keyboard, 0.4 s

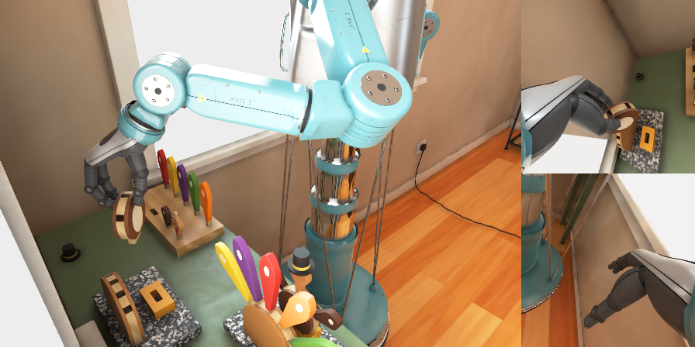R 296 644 1246, 0 100 0, -100 0 5, 96, tips 15 -12 123, 21 106 124, 4 106 125. L -230 333 501, 1 100 0, 100 -1 -5, 20, tips 15 -27 124, 21 -62 125, 4 -63 125. Base. Camera 1336, -1 50 86, 100 2 0

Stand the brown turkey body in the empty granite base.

L> d9 f42 s10 q17 x15
